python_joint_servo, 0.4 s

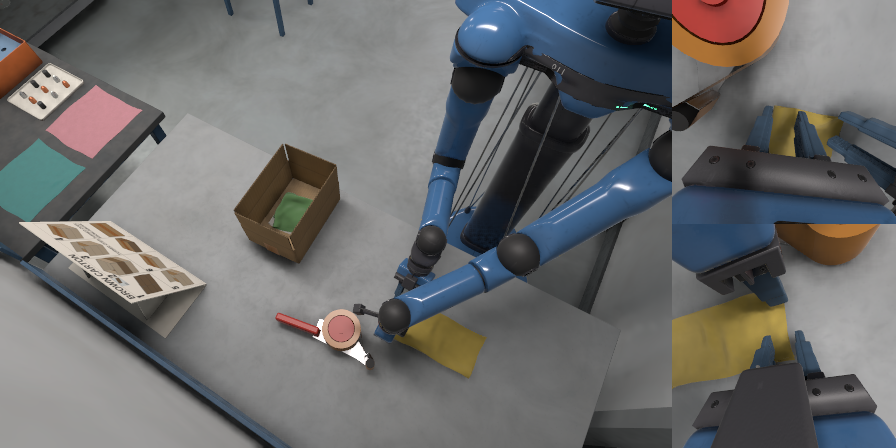R joints -14 -11 121 -7 -76 18, 478 -146 41, 56 2 -83, -6 -100 -6, 32. L joints -35 49 40 5 -91 125, 565 -149 40, -8 -5 -100, -100 0 8, 32. Torso joints 671. Base. Camera 823 -96 1239, -35 -26 -90, -51 86 -5
right.servo_j([-0.238, -0.186, 2.106, -0.121, -1.334, 0.308])
right.gripper.move(0.032)
left.servo_j([-0.613, 0.854, 0.701, 0.086, -1.588, 2.188])
left.gripper.move(0.032)
torso.move(0.671)
base.move(0.000, 0.000, 0.000)

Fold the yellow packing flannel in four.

right.servo_j([-0.236, -0.192, 2.054, -0.117, -1.276, 0.304])
left.servo_j([-0.610, 0.892, 0.562, 0.090, -1.489, 2.176])
